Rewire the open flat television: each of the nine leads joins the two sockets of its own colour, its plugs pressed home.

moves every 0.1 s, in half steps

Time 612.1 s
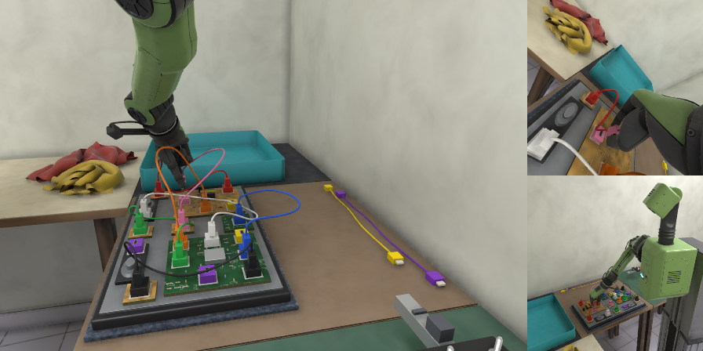C518 R451566439524597506484498599007t514531625i516561626m506545563r490543556e470478356

R505522493503500507500
R500518500507500507500
R495512507510500504500
R494506511508500499500
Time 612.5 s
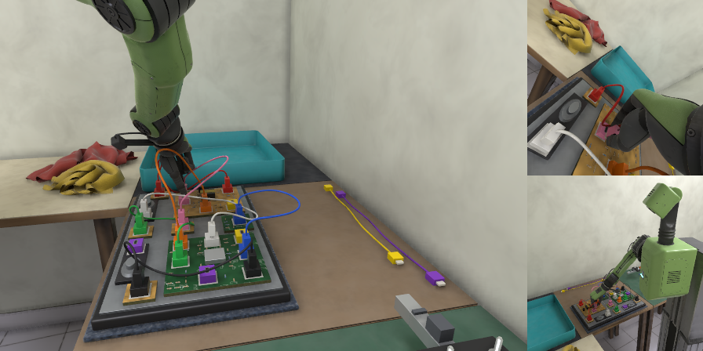C518 R452570438520598509484494599007t514531625i516561626m506545563r490543556e467483352

R494502511507500497500
R494500511505500497500
R496500510505500497500
hold
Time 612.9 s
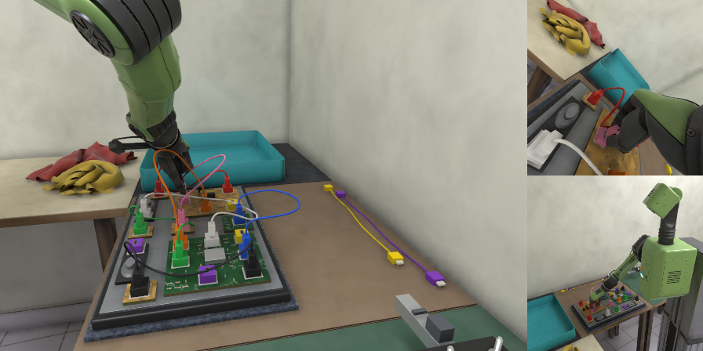C518 R451570441521597514484489598007t514531625i516561626m506545563r490543556e463488350

hold
R500500500
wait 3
R498502502502500500500
hold
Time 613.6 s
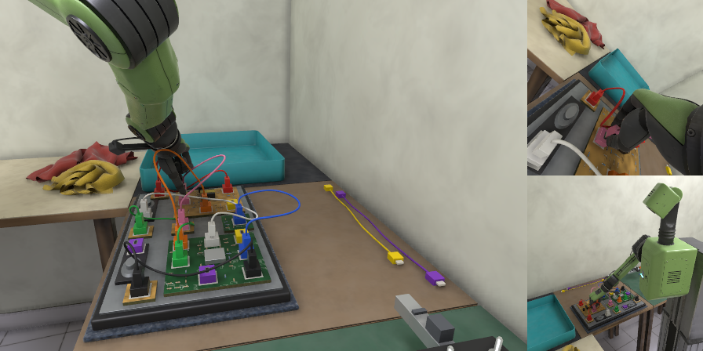C518 R451571441522596515484488598007t514531625i516561626m507545563r490543556e462489350

R500502500
R500504500
R500504500
hold
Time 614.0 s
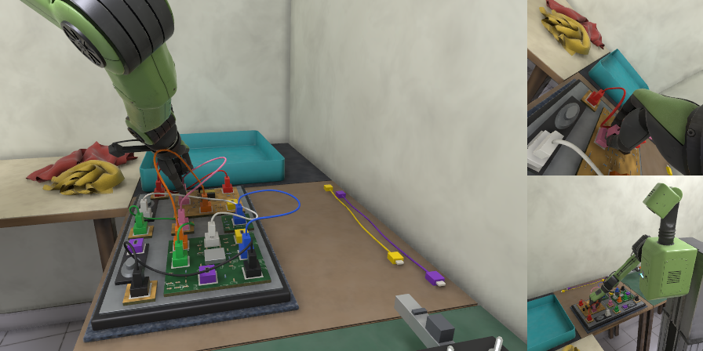C518 R451571441522596516484488598007t513531625i516561626m507545563r490543556e461490349

R502504498
hold
Rt502513497i501489497
Rt502514496i501487496
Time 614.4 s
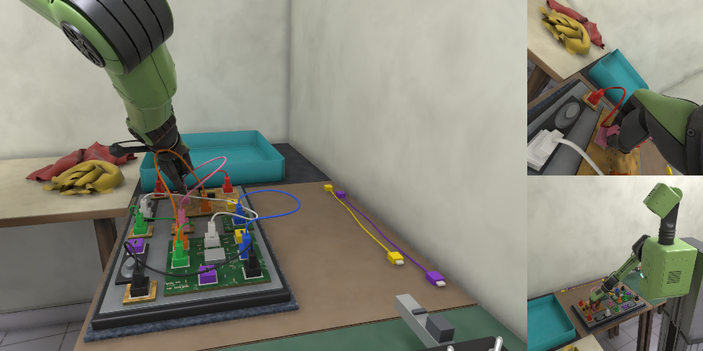C518 R451572441522596516484488598007t513531625i516561626m507545563r490543556e461490349

Rt503516495i502485495
Rt503518495i502483495r500500499
Rt503519494i503482494m500500499
Rt503521493i503480493
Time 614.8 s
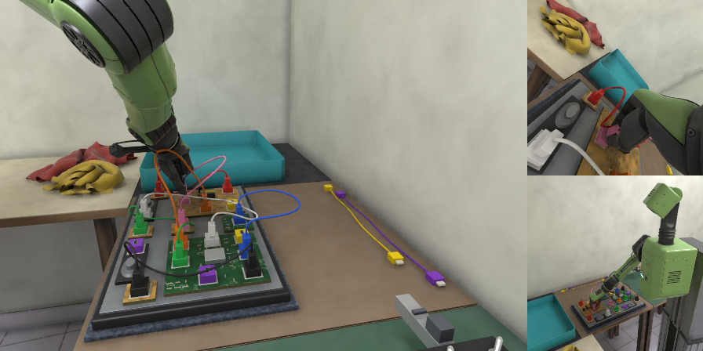C518 R451572441522596516484488598006t513532625i515561626m507545563r490543556e461490349

hold
hold
R498502498t503520494
hold
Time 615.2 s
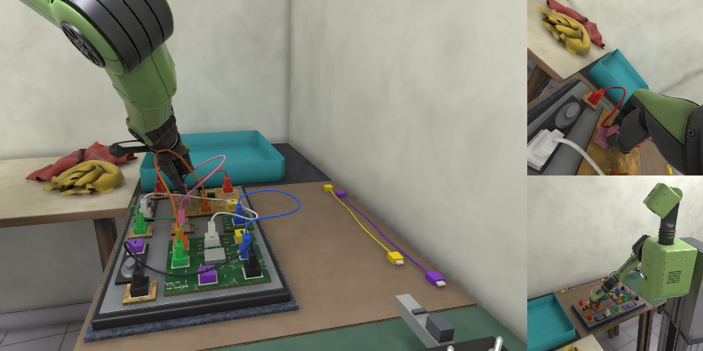C518 R451572441522596516484488598006t513532625i515561626m507545562r490543556e461490349

R496502497t503519494i503482494
hold
hold
hold
Rt504518495
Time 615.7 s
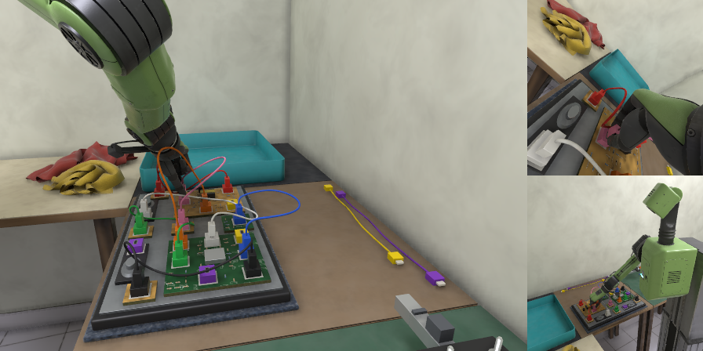C518 R450572441522596516484488598006t512532625i515562626m507545562r490543556e461490349

hold
hold
Rt505526490i505474489m500500501r500500501
R500502498500498502500t506536484i507466483
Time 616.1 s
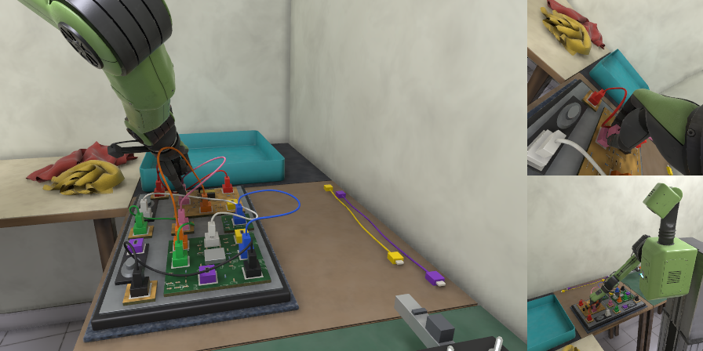C518 R450572441522596516484488598006t512532625i515561626m507545563r490543556e461490349

R502502498503494505500i507465482
R502502500503492507500t507536483
R500502500501504504500m500501500r500500499
R500504498497514504500
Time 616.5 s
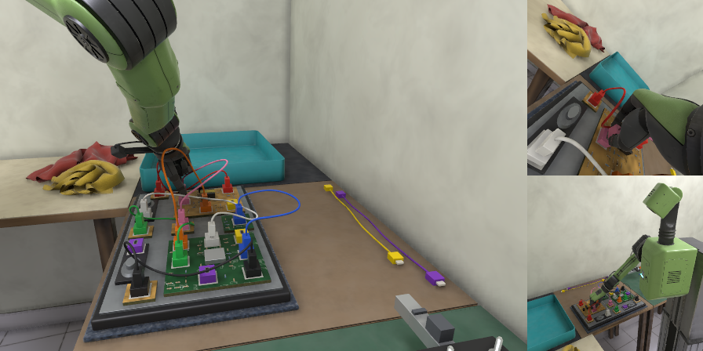C518 R450572441518597517484486598005t510533624i516561626m507545563r490543556e462489349

R503502496497514508500
R507504495500506514500
R509506494502492513500
R507506493503484505500
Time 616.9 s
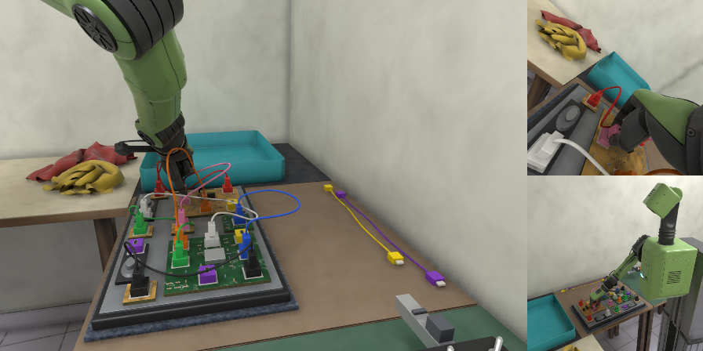C518 R451572440511598518485484598005t510534624i516561626m507545563r490543555e464486350

R499504496502486490500
R494504501500496480500
R500506500499510496500
R507506495497518518500
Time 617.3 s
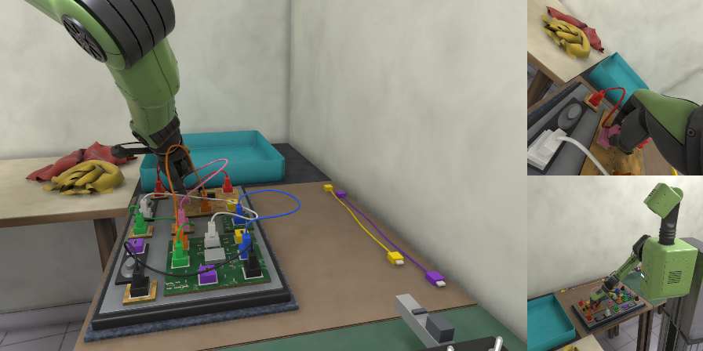C518 R450572440515597518485484598005t510533624i516561626m507545563r490543555e462489349

R507508493495512507500
R503510494494504489500
R501508494499496494500
R505508495503492507500
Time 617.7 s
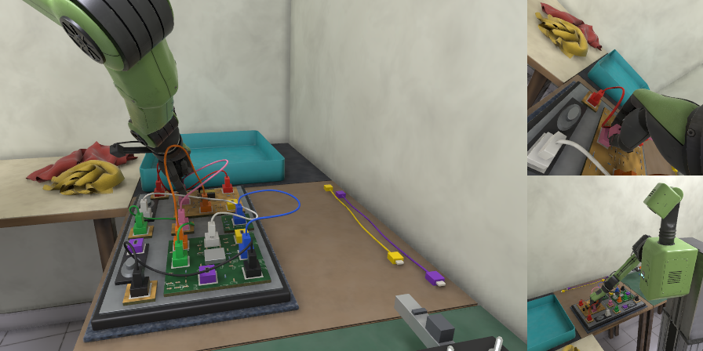C518 R450572440516597517486485598005t510534624i516561626m507545563r490543555e462489349

R507510495501494504500
hold
R505508495498500498500
hold
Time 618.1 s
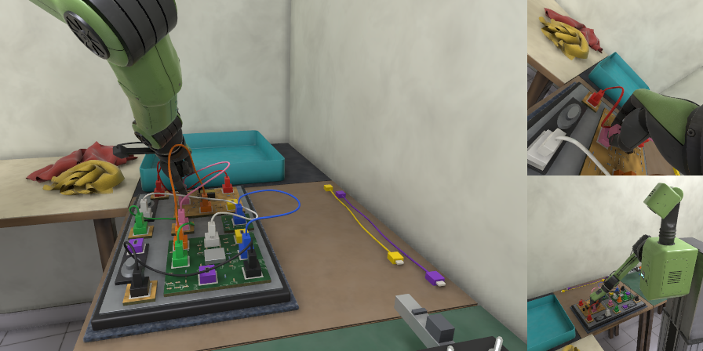C518 R451572440515597518484484597005t510533624i516561626m507545563r490543555e463488350

hold
hold
hold
R505508497495514503500
R503506496495526505500
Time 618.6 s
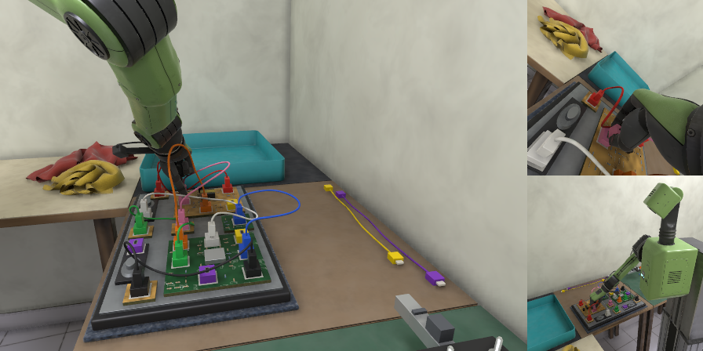C518 R451572441515597517488485598005t510533624i516561626m507545563r490543555e462489349

R503506496495520505500
hold
R503508494
hold
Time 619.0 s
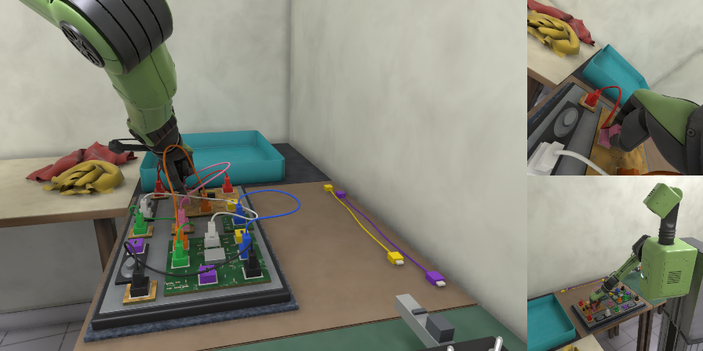C518 R450572441514598514496486599004t509534624i516561626m507545563r490543555e461490349

hold
hold
hold
R503504496
R500502498
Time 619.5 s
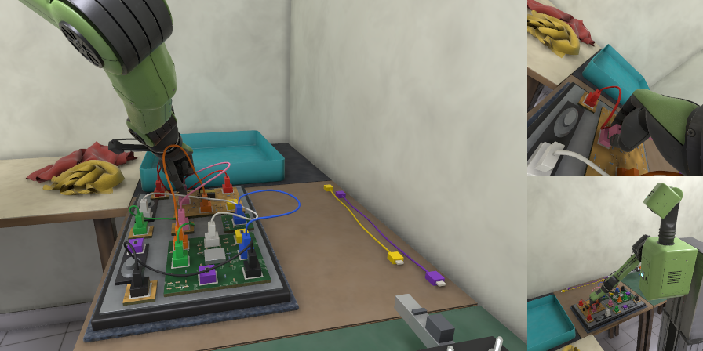C518 R450572441514598514496486599004t509534624i516561626m507545563r490543555e461490349

hold
hold
R502502498501498506500t509530488i505470486m500500499
R502502498504494513500t508526490i504474489
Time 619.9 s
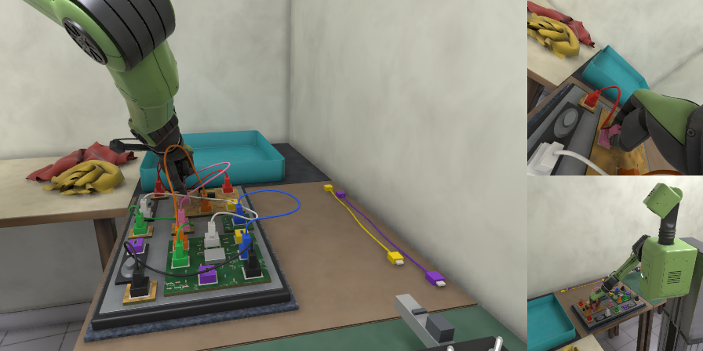C518 R450572441511598515496485599005t509533624i516561626m507545563r490543555e462489349

R503502496505494517500t508523492i503477491
R503502496503496517500t508521493i503479492
Rt508520494i504480493
Rt507519494i503481493
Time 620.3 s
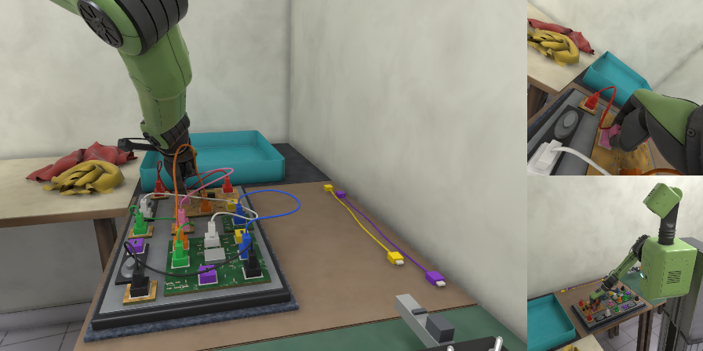C518 R451572441502598517495483598005t509533624i517561626m507545562r490543555e465485351

Rt507518495i502482494
hold
Rt508517495i503483494
hold
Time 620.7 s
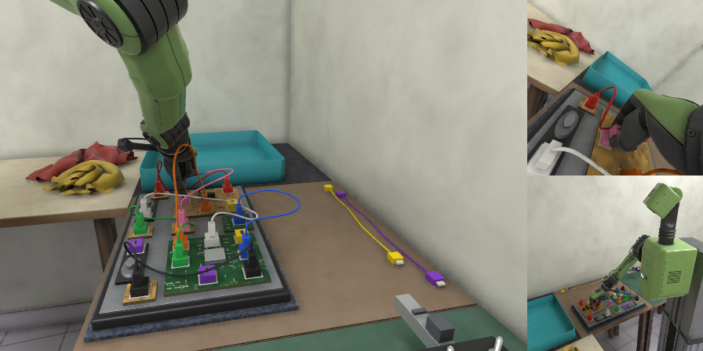C518 R451572441502598517495483598006t509532624i515561626m507545562r490543555e465485351

Ri503483495
R498504500500504502500
R496504499500508502500t507516496i502484495
R494504499500506502500
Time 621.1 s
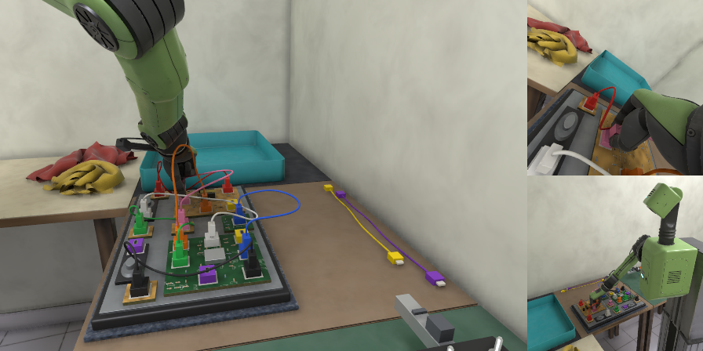C518 R450572441502599517497483599006t509533624i516562626m507545562r490543555e464486351

hold
hold
hold
hold
Rt508525491i505476490m500500502r500500501
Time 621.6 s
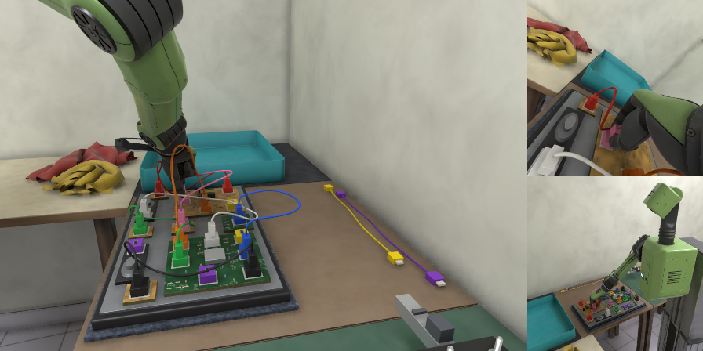C518 R450572441502598517498483598006t509532624i515561626m507545562r490543555e464487350

Rt509534485i506466483
R500502500500496498500t510535484i505466482m500500501
R500502502502492498500t509537483i501465481
R500504502500502498500i505464480m500500499
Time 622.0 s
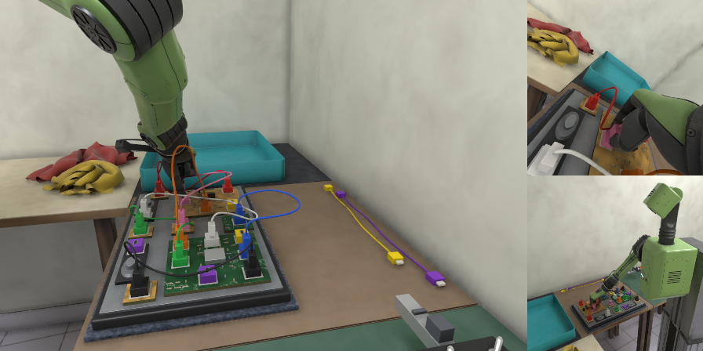C518 R450572441503598518496482598005t508533624i517560626m507545563r490543556e464486350

R502504500498514502500t511538482r500500499
R507504497498512512500t511537483i506465481
R511506494501504518500t511536484i506466482
R509508494502494511500t511535485i506467483
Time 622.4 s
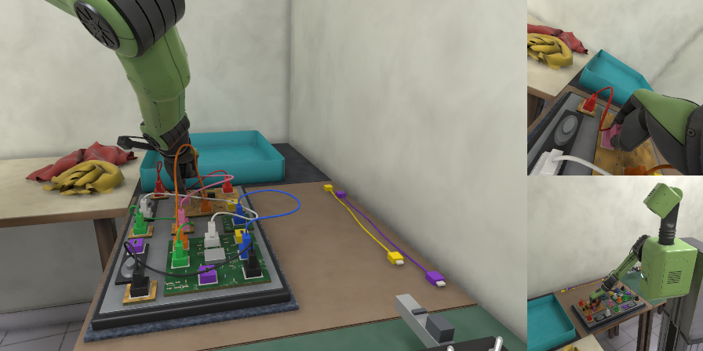C518 R450572441496598517503483598004t507533624i517560626m507545563r490543555e465486351

R507508493504486499500
R503508496502486486500t511534486i505468484
R500508502500494478500t511533486
R504508501499508496500
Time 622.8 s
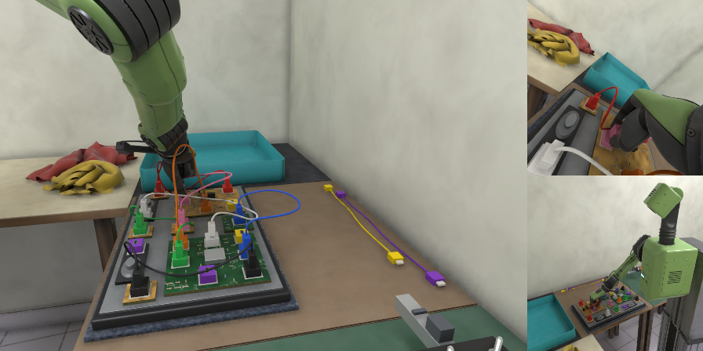C518 R450572441503598519494481598005t508533624i517559626m507545562r490543555e464487350

R511510498497518518500
R511512496496514510500
R507514493493504493500
R508514491499496494500
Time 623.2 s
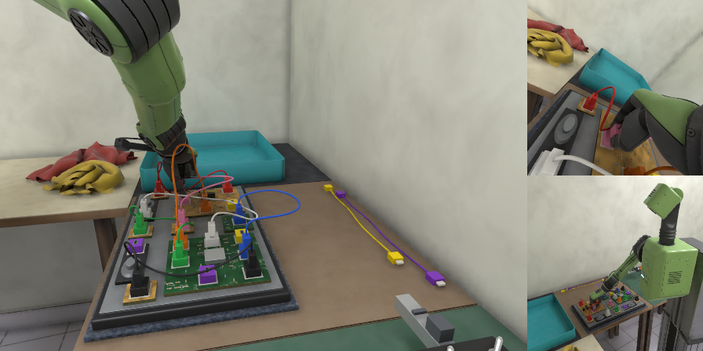C518 R450573441501599517502483599004t507533624i517560626m507545562r490543555e464487350

R511514494504494503500
R511514494502496502500
R509514494498498498500
R509514494
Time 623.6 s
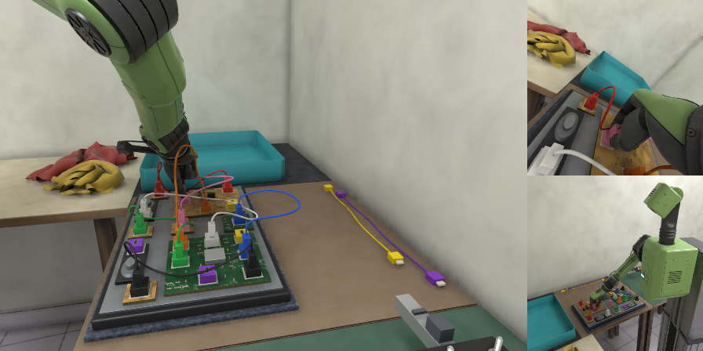C518 R450573441500598519499481598005t508533624i517560626m507545562r490543555e463487350

hold
hold
hold
R509512494
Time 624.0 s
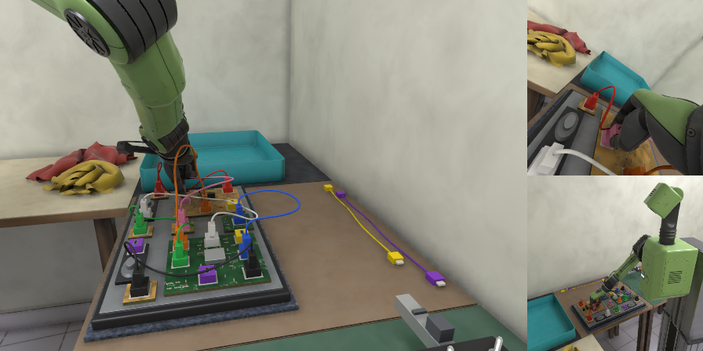C518 R450573441500598519499481598005t508533624i517560626m507545562r490543555e463487350

hold
R507512495496504497500
R505510497495508495500
R507512495495512503500
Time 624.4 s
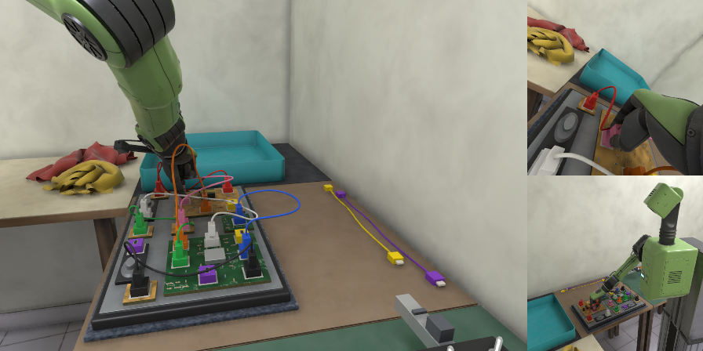C518 R450573441502598518502482598004t508533624i517559626m507545562r490543555e462488349

R512514492498512512500
R512514492499508508500
R509516494498504498500
hold
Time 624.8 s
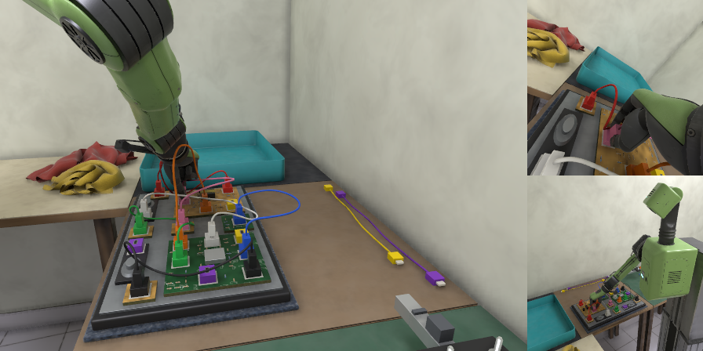C518 R450574441500598518507482598004t507533624i517559626m507545563r490543555e462489349

R507510493498500498500
hold
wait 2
R505506497
R500504498
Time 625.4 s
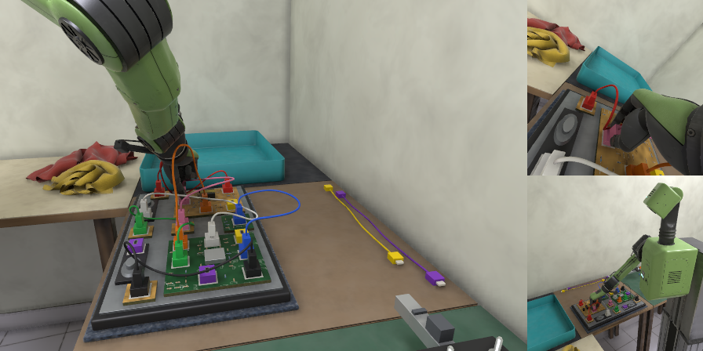C518 R450574441500598517507483598004t507533624i517559626m507545563r490543555e462489349

R500504500500500500500t510525491i503477490m500499503r500499502
Rt509507498i500494497m500498507r500499505
Rt508495500i499506499m500499510r500496507
Rt508493501i499508500r500497507
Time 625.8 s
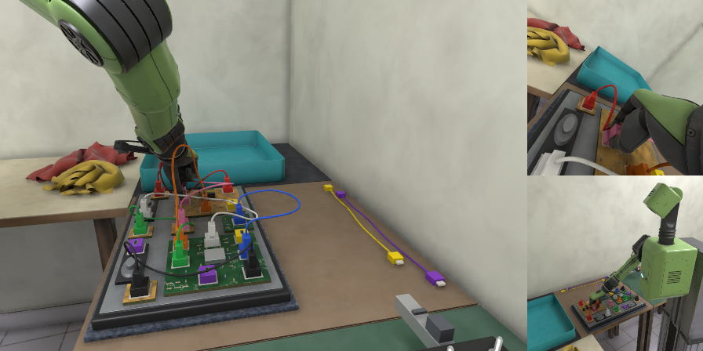C518 R450574441500598518507482598008t511530624i516563625m507543570r490540561e461490349

Rt508493500i499508500m499500506r500499506
Rt506494500m499501504
Ri500501500m499500504
R500498500498498498500t500500501
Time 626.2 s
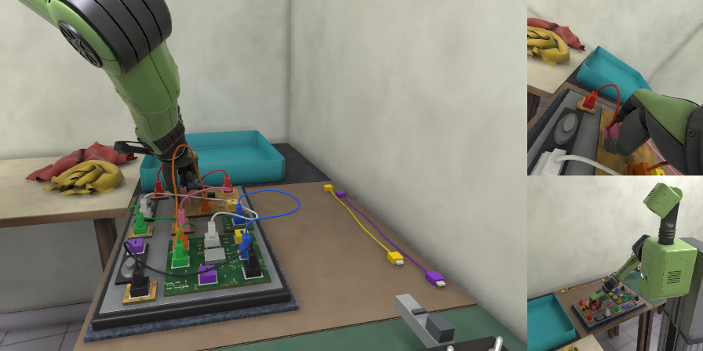C518 R450574440500598518507482598017t518524624i515569625m506543575r490540566e461490348

R497494504494490479500t498502500i500499500m500500502
R495488505489482457500
R495482503487476449500
R496478499486476453500t499504500i500497500m500501499
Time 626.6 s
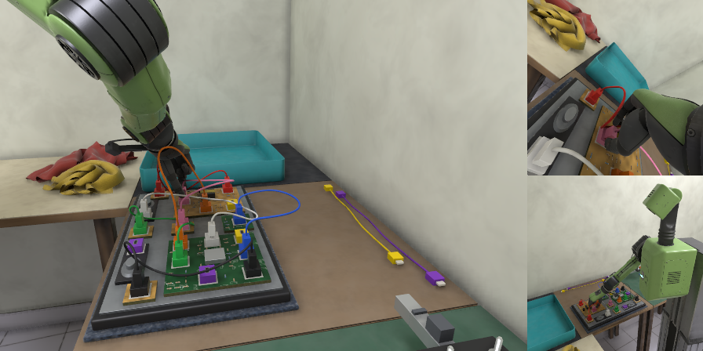C518 R451571441527596511489491599015t516526624i515568625m506543576r490540566e460493348

R498478498491486472500i500496500m500500498
R500482498495494493500t499507500i500492500
R500490500t500502499i500497499
R500496500t501514496i502486496m500500497r500500498
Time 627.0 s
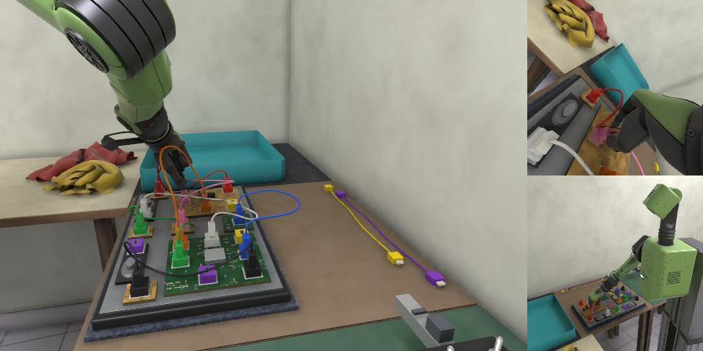C518 R451568441533594510484496599006t515532624i516562625m506543574r490540566e462491350

Rt500503500i500496500m500500499r500501500
R498502500t500500501i500500501m500500501r500500501
R500506498t499497502i499502502m500500502r500500501
R502506498t500501501i500499501m500500501
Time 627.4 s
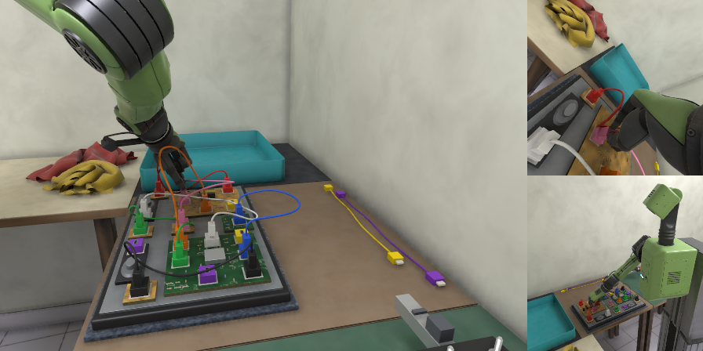C518 R451568441533594510484496599001t515534624i516559625m506543575r490540566e461491349

R502506498t501509497i502490497m500500499r500500499
R502506498t503524491i505477490m500500497r500500497
R505506497t502516494i503483493
Rt502518493i504481492m500500497r500500497
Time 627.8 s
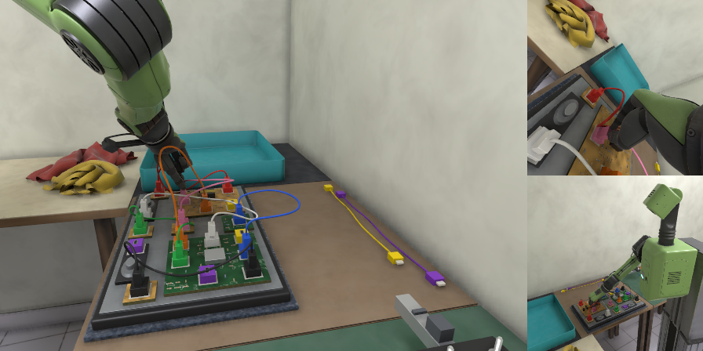C518 R451569441533594510484495599000t515539623i516556625m506544572r490540563e461492349

R507508495t502517493m500500497r500500497
R507510493500502502500t502515494i503482493m500500497
Rt502514495i503484493m500500497r500500497
R505510495498500498500t502512496i503485494m500500497
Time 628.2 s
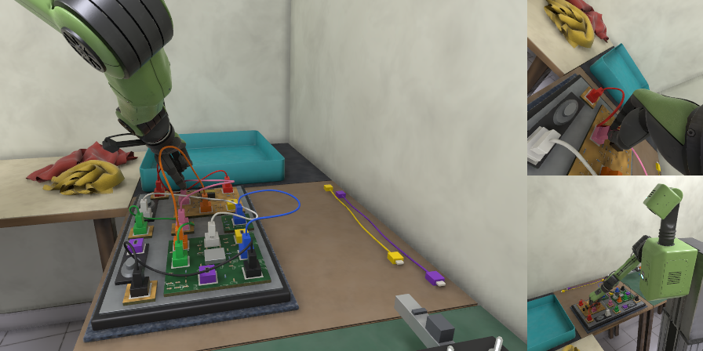C518 R451569441532594510484495599000t515539623i516556625m506544568r490540560e461491350

R505510495498500498500t501510497i502487495m500500497r500501497
Rt501509497i502488496m500500497r500501497
Rt501508497i502489496m500500497
Rt501507498i501490497m500500497r500501498
Rt501506498i501491497
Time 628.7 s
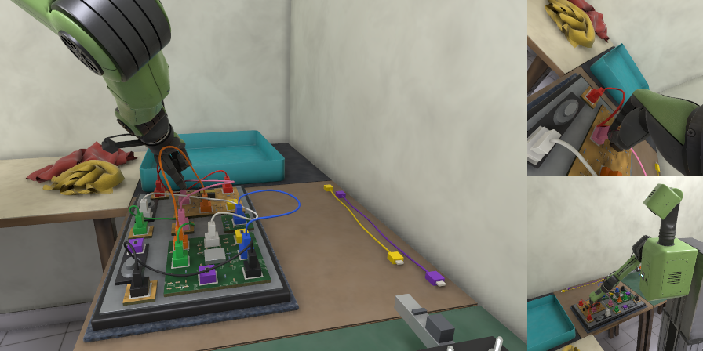C518 R451569441533594510484495599000t515539623i516556625m506544564r490542556e461492349

R505506495t501501499i501496498m500500501r500500502
R503504496t501493501i500505500m500500504r500499505
R500502498500500500500t500487501i499511500m500499509r500498508
R500496498500498498500t500486501i499513500r500499508
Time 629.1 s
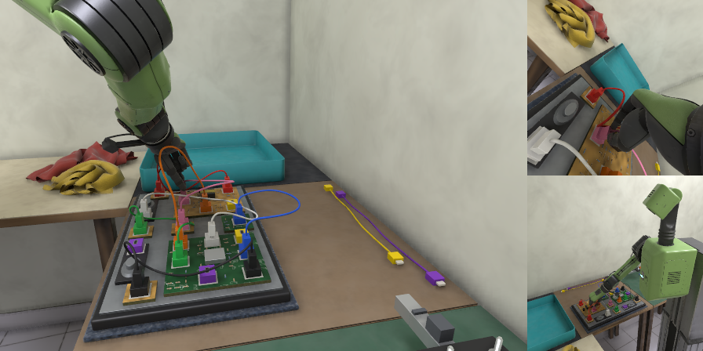C518 R451569441533594510484495599001t515535623i516559625m507544568r490541561e461492349

R505482497495488491500t501487501i499512500m500501504e520470512
R507466497489476482500t500495500i499504500m500500502e551436535
R500452498482464475500t500499500m500500502
R492440501477454468500t500501500
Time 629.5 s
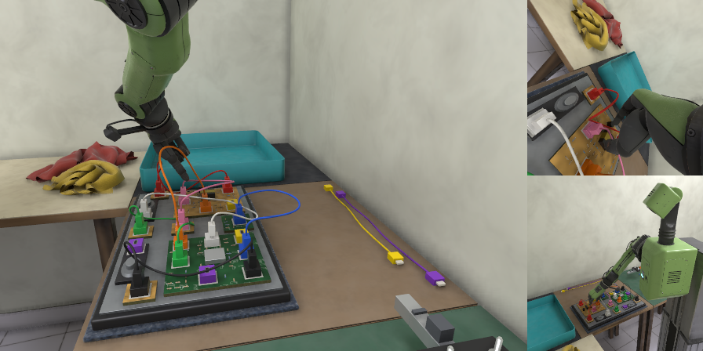C518 R452561440545589510464508593017t515524624i515569625m507543574r490540566e469480356

R481434505476450465500i500499500
R472432509480452464500t500501500
R485434514490474466500
R514436515500500467500
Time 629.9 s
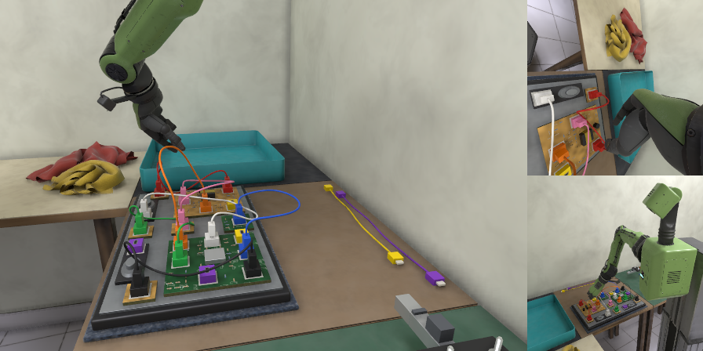C518 R450546443563576514446530579016t515525624i515569625m507543574r490540566e479458379

R555444501503520462500
R588454485500530453500
R598450477501534449500e499514482
R594440474501538449500e500508490
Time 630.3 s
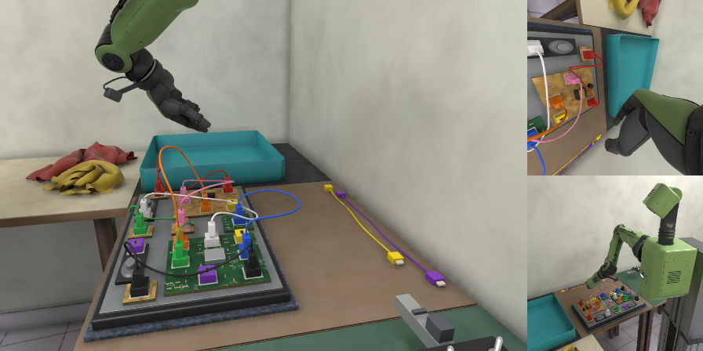C518 R468534439586550498477542588016t515525624i515569625m507543574r490540566e480456381

R581436466507544459500e499504496
R568438459512550466500e499512484
R556456445511552471500e495528469
R550476436502546476500e495532471
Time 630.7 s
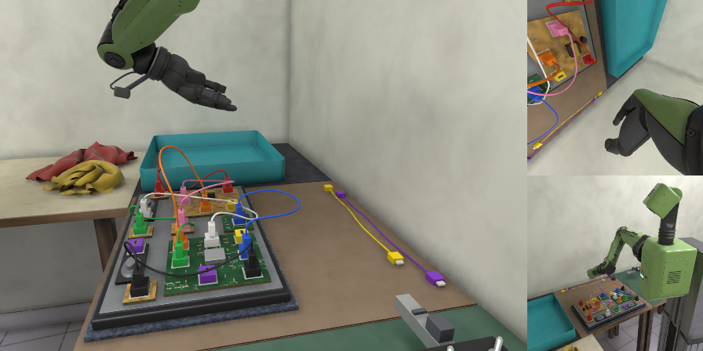C518 R482522428590530469519537591016t515525624i515569625m507543574r490540566e479460377

R559498439481524472500
R574512448461506467500
R592512459467508466500
R606504466487522469500
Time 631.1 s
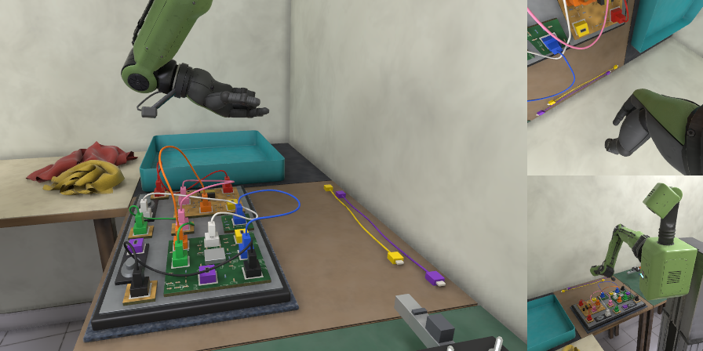C518 R499522418590501456538547579016t515525624i515569625m507543574r490540566e480456382

R609492468510538475500
R605484470530548479500
R594482472540552483500
R583482478541552485500
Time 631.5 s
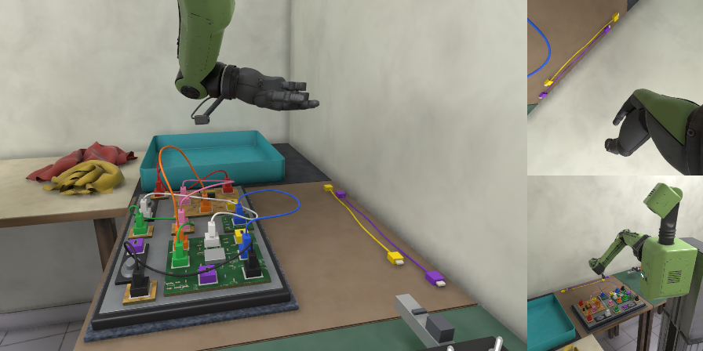C518 R520519410569501427571524567016t515525624i515569625m507543574r490540566e478465373

R573490480541552489500
R565498479540552491500
R563500479540552493500
R567500479540554495500
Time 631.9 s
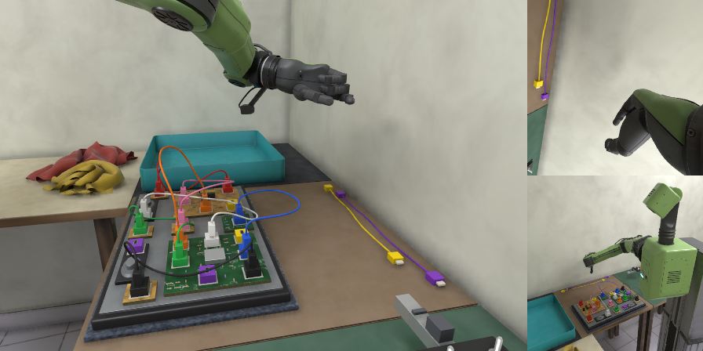C518 R531518405540519410591504542016t515525624i515569625m507543574r490540566e475478373

R567504479539554499500
R567510479540550503500
R580512471540542503500
R588510461538530501500
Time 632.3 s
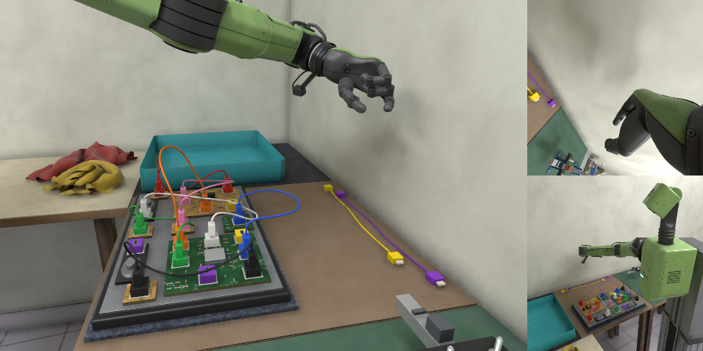C518 R548521399502549413600499502016t515525624i515569625m507543574r490540566e473485384

R580506459529516497500
R560504468519504495500
R535502484511498496500
hold
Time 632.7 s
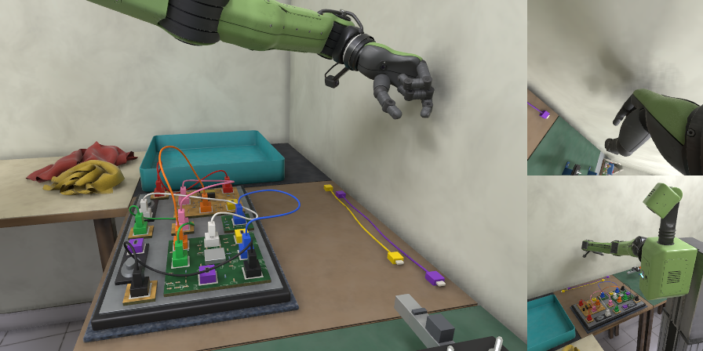C518 R558522393499559419600497497016t515525624i515569625m507543574r490540566e474482390

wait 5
R500500502
hold
hold
hold
R498502500
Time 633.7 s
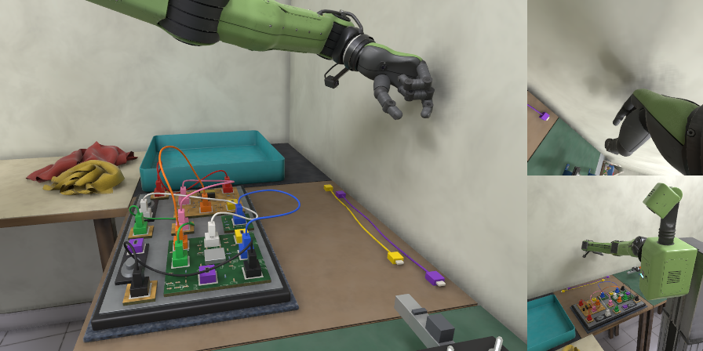C518 R558522393500559419600496498016t515525624i515569625m507543574r490540566e474482390

R498512500e500512500
R500524500e500526500
R500536502e500538500
R500544502e500542500
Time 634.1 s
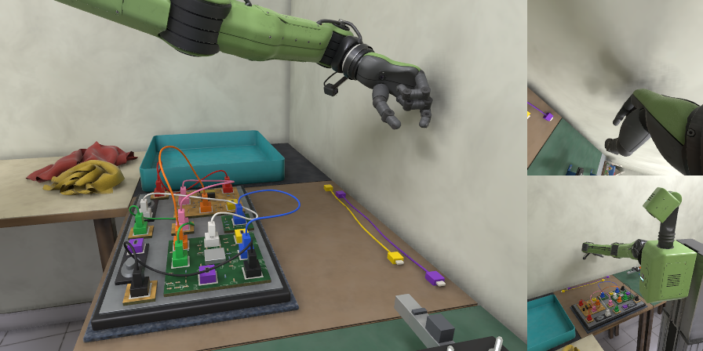C518 R558526393500559419600496497016t515525624i515569625m507543574r490540566e474487390

R500552500e498546500
R500552500e498546500
R500548500e500546500
R500542500e500544500
